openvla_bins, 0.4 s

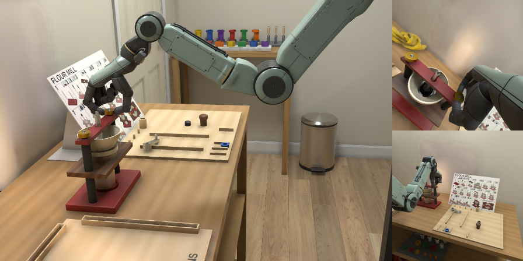R -232 -41 1221, 3 93 36, -100 0 9, 12, tips 22 34 129, 24 76 131, 8 53 78, -13 50 69. Base. Camera 582, -3 -93 -36

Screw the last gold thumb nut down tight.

128 128 128 128 137 132 0 128 133 126 129 123 125 128 128 128 128 129 127 128 128 128
